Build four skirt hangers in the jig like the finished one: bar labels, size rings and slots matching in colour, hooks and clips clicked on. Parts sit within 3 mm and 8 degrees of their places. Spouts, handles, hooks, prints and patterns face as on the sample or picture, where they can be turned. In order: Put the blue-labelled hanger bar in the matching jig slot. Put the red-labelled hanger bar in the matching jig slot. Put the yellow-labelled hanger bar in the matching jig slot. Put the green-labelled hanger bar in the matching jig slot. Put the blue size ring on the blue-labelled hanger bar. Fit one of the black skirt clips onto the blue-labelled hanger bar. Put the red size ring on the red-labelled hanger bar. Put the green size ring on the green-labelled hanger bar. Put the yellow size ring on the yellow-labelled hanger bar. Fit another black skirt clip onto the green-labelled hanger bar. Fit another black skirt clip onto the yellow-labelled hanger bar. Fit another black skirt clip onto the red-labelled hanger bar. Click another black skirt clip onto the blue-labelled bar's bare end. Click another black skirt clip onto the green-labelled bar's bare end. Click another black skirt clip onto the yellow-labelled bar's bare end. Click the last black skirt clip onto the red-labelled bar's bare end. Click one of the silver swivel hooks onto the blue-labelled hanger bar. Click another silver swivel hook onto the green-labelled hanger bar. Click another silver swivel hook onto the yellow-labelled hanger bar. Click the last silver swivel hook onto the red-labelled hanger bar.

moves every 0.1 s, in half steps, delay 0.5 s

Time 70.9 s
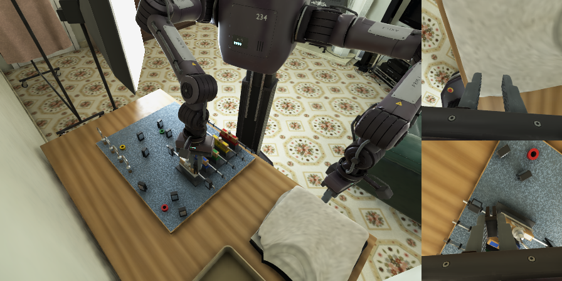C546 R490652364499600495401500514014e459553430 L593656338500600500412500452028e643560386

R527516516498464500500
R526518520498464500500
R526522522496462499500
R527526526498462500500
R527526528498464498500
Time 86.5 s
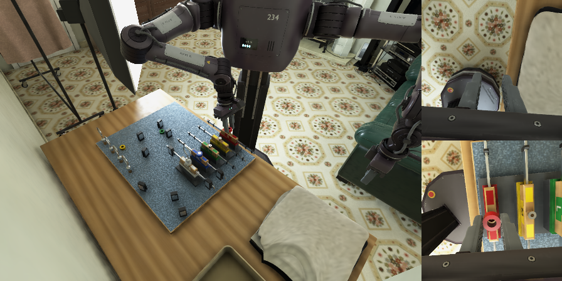C546 R521670428515598485429500430024e443573424 L631656356500600500429500430028e665560415

R500502500509500508500
R500504500517500516500
R500506502519500518500
R497506504515500517500
R497506504508500510500
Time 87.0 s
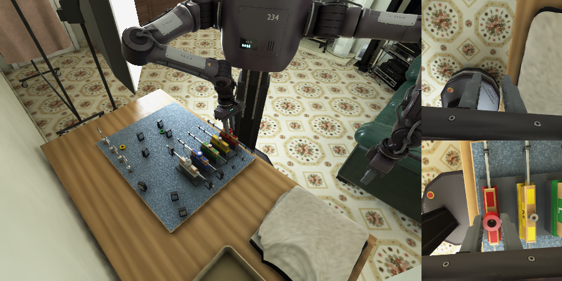C546 R522671427515598485429500430024e443575424 L631656356500600500429500430028e665560415

R497506504
R497504504
hold
hold
hold
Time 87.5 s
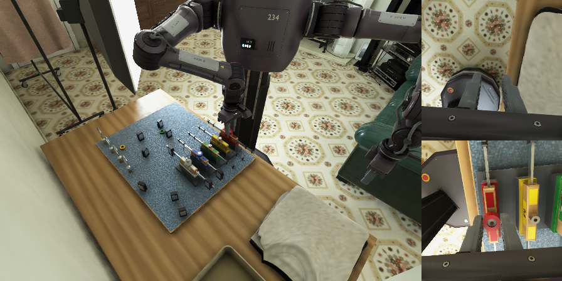C546 R522673427501600499429500430024e454574416 L631656356500600500429500430028e665560415

R500500502500500500511
hold
hold
hold
hold
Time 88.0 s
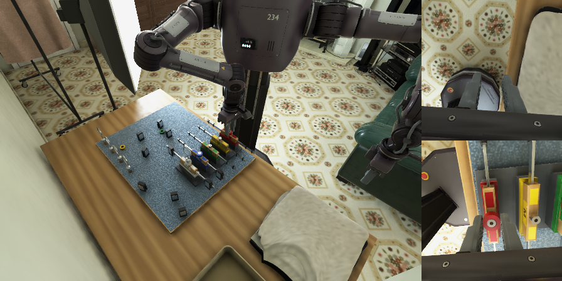C546 R521673428501600499429500430024e455575416 L631656356500600500429500430028e665560415

hold
R498494502
R497484504
R487474505500500500504
R465466511
R437470517500502500500
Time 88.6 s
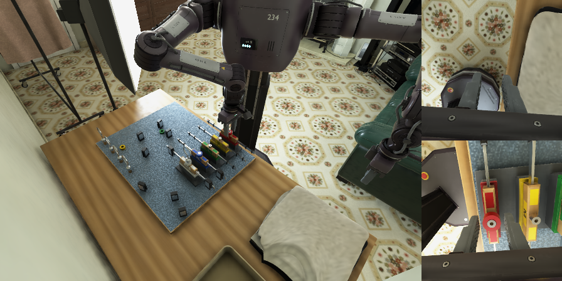C546 R522674427501600499429500430035e455575416 L631656356500600500429500430028e665560415

R413482523500504500500
R401494526500504500500e403476590
R399504526500504500500e408480607
R401508526500504500500e414492627
R402512527500504500500e425514652
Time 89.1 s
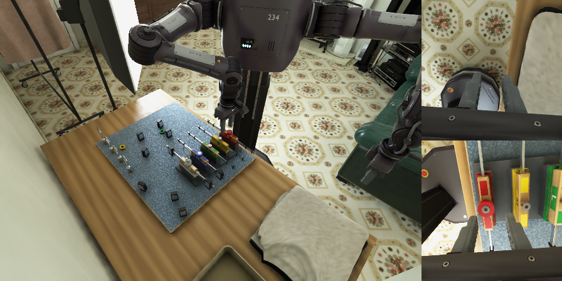C546 R516667429501600499429500430039e450571418 L631656356500600500429500430028e665560415

R402514527500504500500e444526668
R398516528500504502500
R398518528500504502500
R401520526500504500500
R402524527502504500500
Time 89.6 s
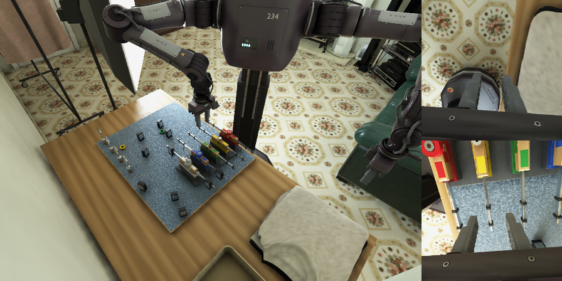C546 R487668436501600499426500433039e421567455 L631656356500600500429500430028e665560415

R403526525500504502500
R410526522500504502500
R422526520
R444524515500502500500
R467520509
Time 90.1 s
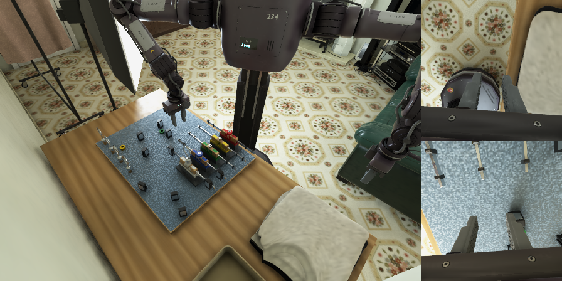C546 R459673443501600500423501436039e418569495 L631656356500600500429500430028e665560415

R487512505
R496504501
hold
hold
hold
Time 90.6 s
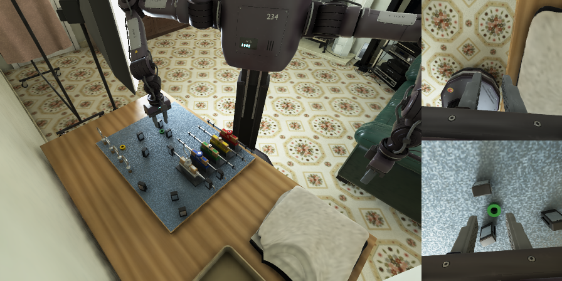C546 R441680447501600500421500438039e421569506 L630656356500600500429500430028e665560415

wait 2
R502498502
R504498501
hold
R500500502
hold
R500502502
R502512502
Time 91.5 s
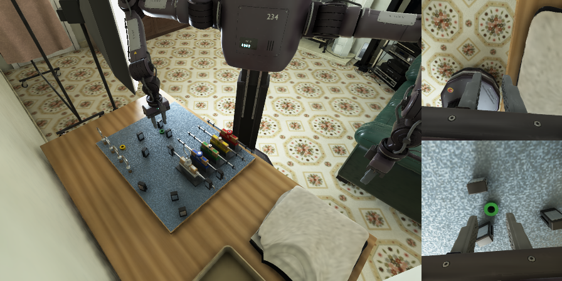C546 R440681447500600500421500438039e421569506 L630656356500600500429500430028e665560415

R502526502
R500538502
R500544502
R500536502
R500522502
R502510502
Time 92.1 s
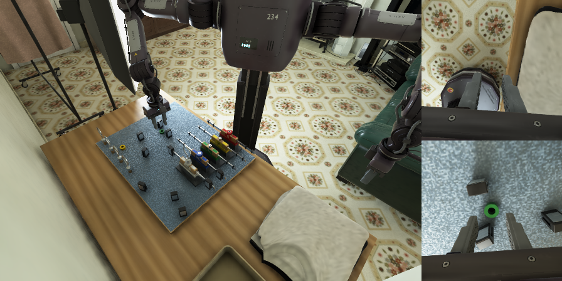C546 R440683447500600500421500438039e421569505 L630656356500600500429500430028e665560415

R502502500
hold
R500500502500500500461
hold
hold
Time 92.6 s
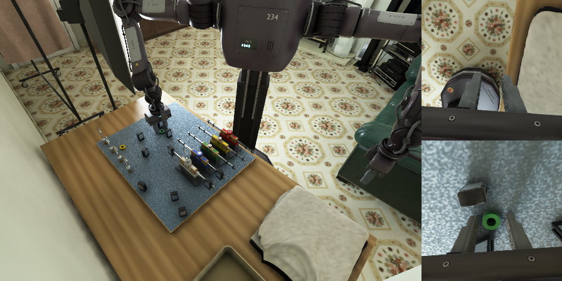C546 R440692447500600500421500438039e418570497 L630656356500600500429500430028e665560415

hold
hold
hold
hold
hold
R500488502
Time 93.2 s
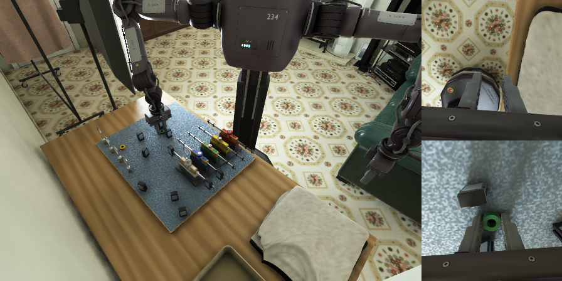C546 R440693447500600500421500438023e418570496 L630656356500600500429500430028e665560415

R502474500
R506456499
R511438496498500500500e508488530
R526424485
R540420476498498498500
R555428462497496495500
R567442455495496495500
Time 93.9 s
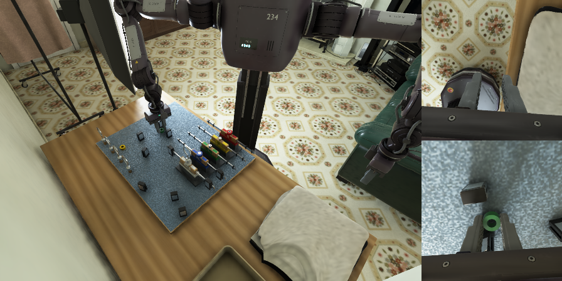C546 R440689447500600500421500438023e419569499 L630656356500600500429500430028e665560415

R576456449495496495500
R582468448493494494500
R585478446493494494500
R585486444493496494500
R585494444493496492500e501502390
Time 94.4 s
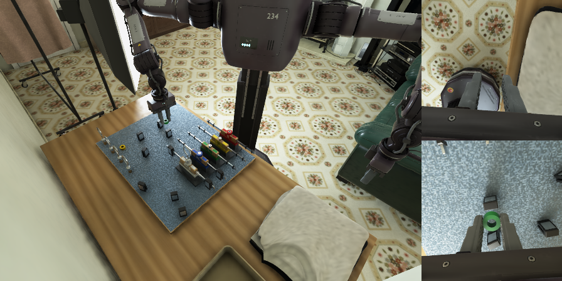C546 R453667438503600496423500437023e419567501 L631656356500600500429500430028e665559415

R586500442493494492500
R583506444493494494500
R582512448493496494500
R571516454493496494500
R557520463495496495500
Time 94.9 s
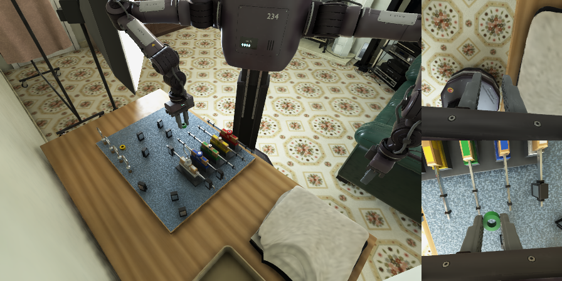C546 R474662424508599491425500433023e417569481 L631656356500600500429500430028e665559415

R537518477497498495500
R519514490
R505508497
R500502502498500500500
hold
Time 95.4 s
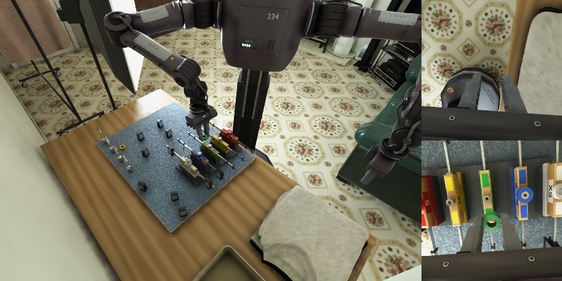C546 R496665409513598486429500430023e423573452 L631656356500600500429500430028e665559415

hold
hold
hold
R495500503
hold
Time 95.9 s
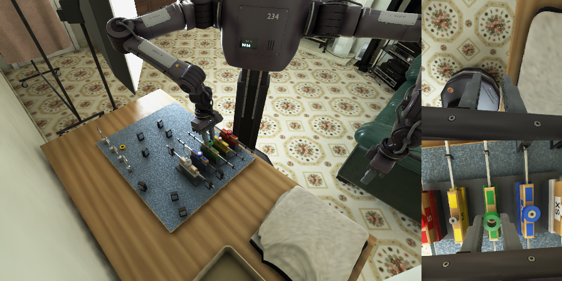C546 R500668407515598485429500430023e425575446 L631656356500600500429500430028e665559415

hold
R498498502
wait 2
R500506502
R500512502
R500512502
R500508502
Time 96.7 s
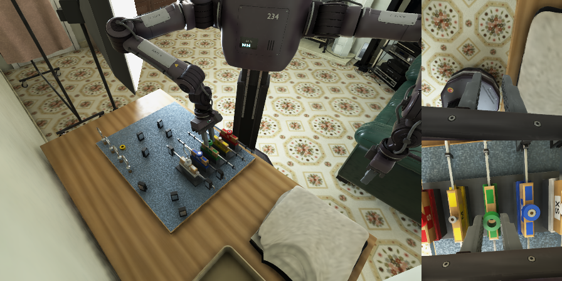C546 R499668407515598485429500429023e425575447 L631656356500600500429500430028e665559415

R502504500
R504502499
R502502498
R500502500502498500500
R500504500509498508500
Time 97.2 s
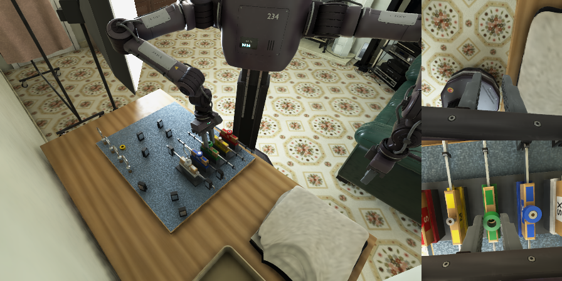C546 R500670407515598485429500429023e425576447 L631656356500600500429500430028e665559415

R500504500515500515500
R500506502518500520500
R497506504517500518500e545496442
R497506504508500510500
R497506504
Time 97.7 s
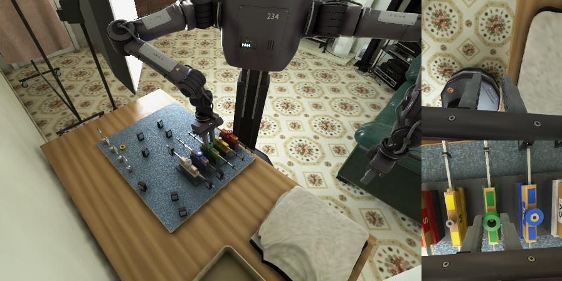C546 R500672406513598488430501429023e428577443 L630656356500600500429500430028e665559415

R497504504500500500500
hold
hold
hold
R500500502500500500512
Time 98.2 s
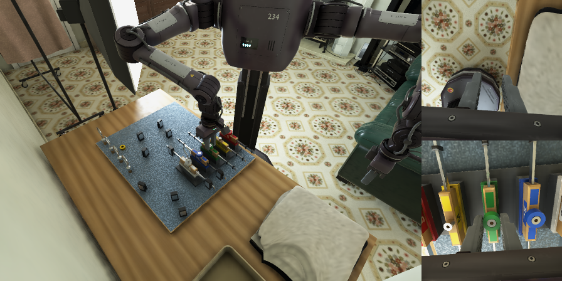C546 R500673406501600500430500429023e436576432 L631656356500600500429500430028e665559415

hold
hold
hold
hold
hold
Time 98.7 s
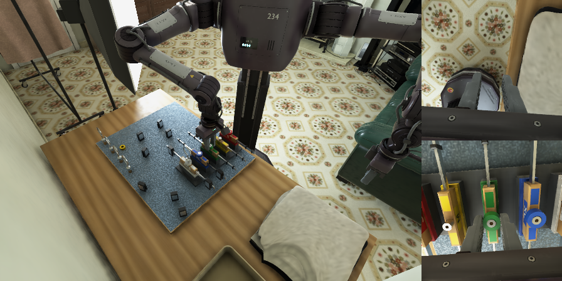C546 R500674406500600500430500429023e436577431 L631656356500600500429500430028e665559415

R500492502
R500484502
R485474505500506500504
R463466509500514500500
R443470510500522500500e465462540
R424482513500530500500e456462556
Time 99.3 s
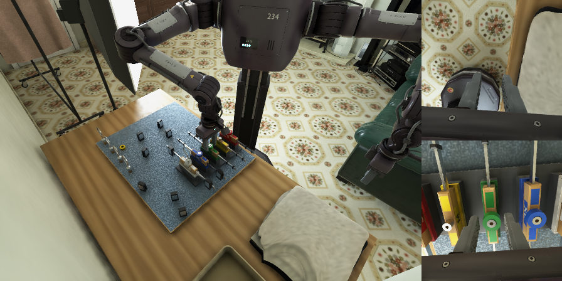C546 R500674407500600500430500429035e436577431 L631656356500600500429500430028e665559415

R416492513500534500500e455480568
R413498514500536500500e460494575
R413500514500536500500e466498577
R413504514500534500500e473496572
R413506514500534500500
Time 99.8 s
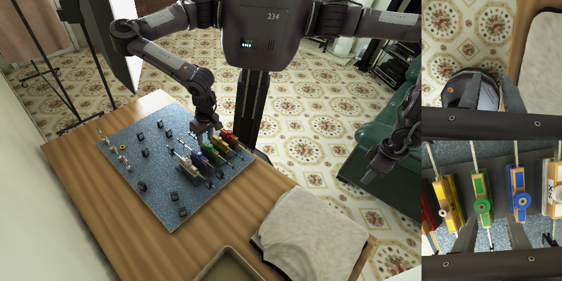C546 R491667408500600500421500439039e428569441 L631656356500600500429500430028e665559415

R411506514500534502500
R413508514500534502500
R413510514500536500500
R413512514500536500500
R414512512500534500500
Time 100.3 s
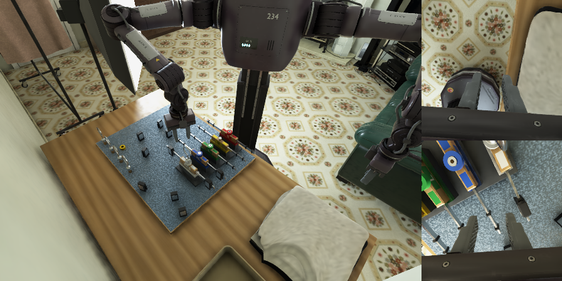C546 R469667411501600500406501466039e420568459 L631656356500600500429500430028e665560415

R415512515500534500500
R415514515500534502500
R416514513500534502500
R413516514500534500500
R413518514500534500500
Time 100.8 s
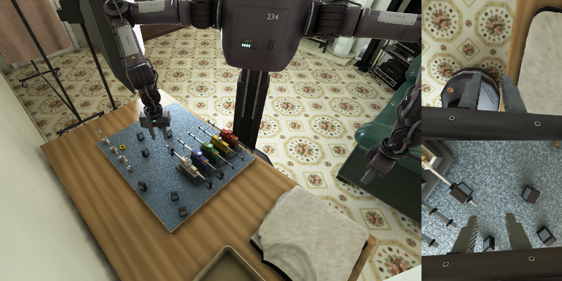C546 R442670415500600499400500503039e417569478 L630656356500600500429500430028e665560415

R416518513500536502500
R422520512500534502500
R432520510500528500500
R449518510500520500500
R468516506500512502500
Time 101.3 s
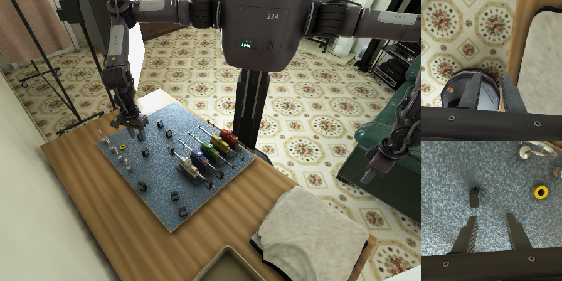C546 R418674418500600500407500536039e417569484 L630656356500600500429500430028e665560415

R487510505500506502500
R497502504
hold
hold
hold
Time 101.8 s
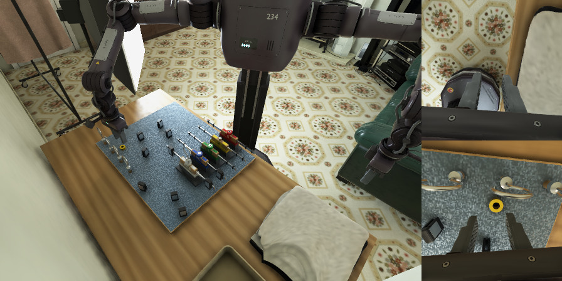C546 R400679421500600500418500558039e417570482 L630656356500600500429500430028e665560415

hold
R502498500
R504498501
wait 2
R504512501
R504528501
R504540503e500506469
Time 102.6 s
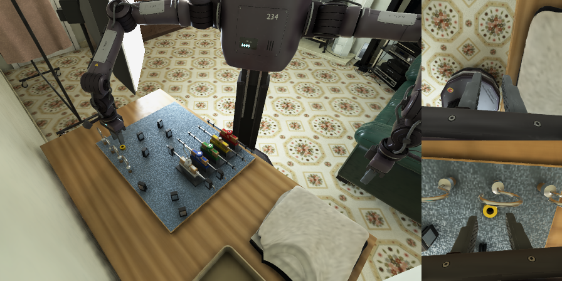C546 R398681421500600500420500560039e417571481 L630656356500600500429500430028e665560415

R504544501e502510470
R500534500e501514474
R501524504
R502510502
hold
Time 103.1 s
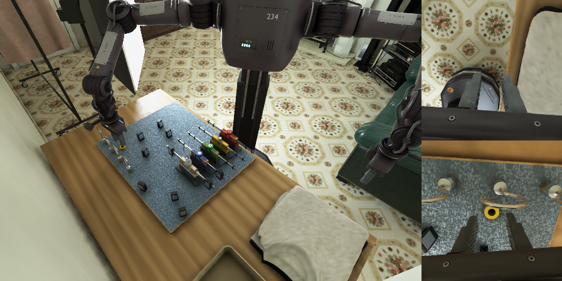C546 R399684421500600500420500560039e417572480 L630656356500600500429500430028e665560415

hold
R500498502500500500461
hold
hold
hold
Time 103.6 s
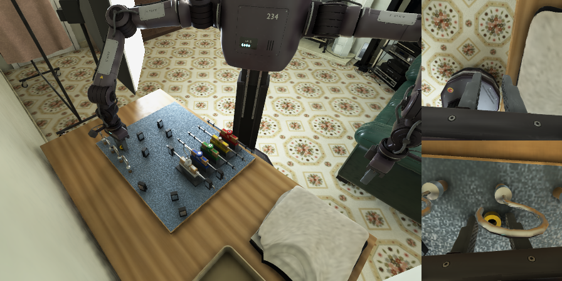C546 R399693421500600500420500560039e417574475 L630656356500600500429500430028e665559415

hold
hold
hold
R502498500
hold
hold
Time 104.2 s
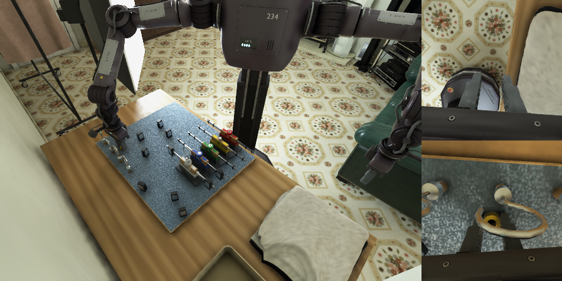C546 R399693421500600500420500560023e417574475 L630656356500600500429500430028e665559415

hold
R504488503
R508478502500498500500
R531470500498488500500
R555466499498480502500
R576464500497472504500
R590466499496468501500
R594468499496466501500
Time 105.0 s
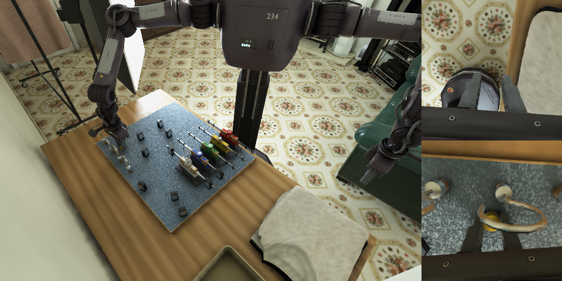C546 R400690421500600500420500559023e417573476 L630656356500600500429500430028e665559415

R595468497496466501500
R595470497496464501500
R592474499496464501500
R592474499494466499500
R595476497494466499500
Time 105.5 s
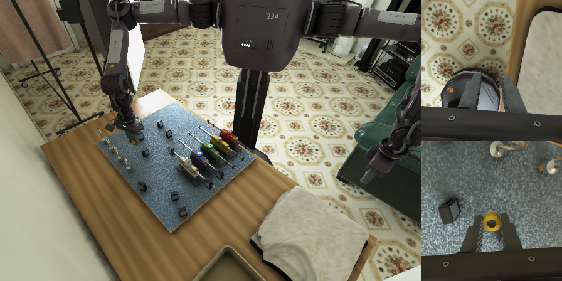C546 R418682420498600496408500539023e417570483 L630656356500600500429500430028e665559415

R595476497496466499500
R595476497496466499500e499498457
R594478499494466499500
R594480499494466499500
R594482499496466499500
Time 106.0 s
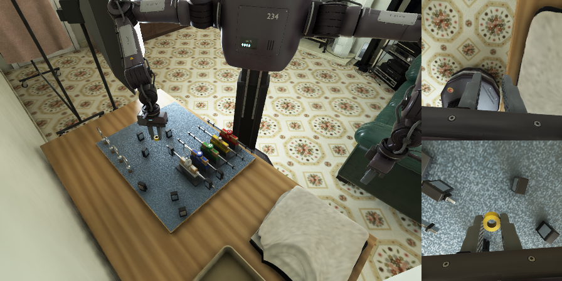C546 R447674419500600490400500503023e417570484 L630656356500600500429500430028e665559415

R595482497496466497500
R594484499495466497500
R594486499495466497500e522502417
R594488499495464497500
R592494499496466497500
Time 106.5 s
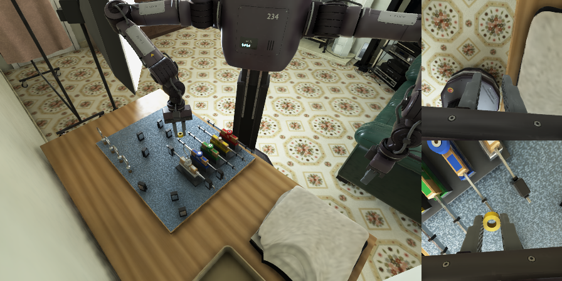C546 R473668418504599486405499470023e417571471 L631656356500600500429500430028e665559415

R584502501496470497500
R567508500496476497500
R542514503498484498500
R520516502498492498500
R504510503
